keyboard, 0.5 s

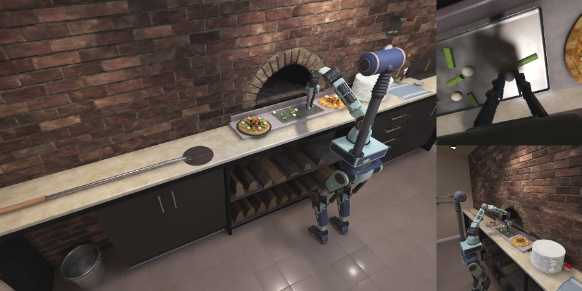R 720 989 1824, 1 100 0, 92 -1 39, 26. Base. Camera 1030, -3 60 80, 100 5 0

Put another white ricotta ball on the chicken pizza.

> d78 r44 w26 q3 x2
